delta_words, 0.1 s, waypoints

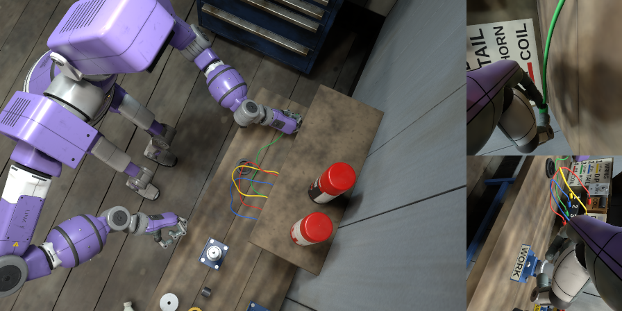R -128 1221 81, 43 67 -60, 76 8 64, 13, tips 18 27 107, 17 67 108, 6 44 74, -10 40 66. L 271 1290 520, 61 52 60, -70 0 72, 1, tips 17 -35 107, 18 -58 109, 6 -45 63, -10 -42 56. Base. Camera 1320, 3 96 28, 100 -3 0

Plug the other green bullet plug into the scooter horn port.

R right 1 ccw 1 open 1t500500500i500500501m500500500r500500500 L left 9 up 26 near 26 tipaway 2 cw 10 close 1t502489493i503512493m500499498r500499498 B500500500
